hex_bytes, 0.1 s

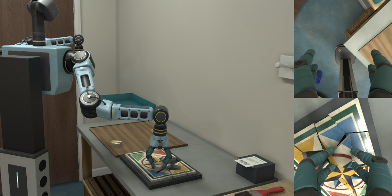R 59 581 1310, -3 100 2, -100 -3 0, 31, tips 19 -25 131, 19 23 130, -19 26 131, -19 -24 131. L -433 309 2074, 0 100 0, 94 0 -34, 112, tips 19 66 131, 19 -66 131, -19 -66 131, -19 66 131. Base. Camera 636, 0 22 98, 100 -2 0

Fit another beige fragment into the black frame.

7FF7FA8207FC7F97D5DA8800800800800800800800800800800800800800800800800800800000800800800800800800800800800800800800800800800
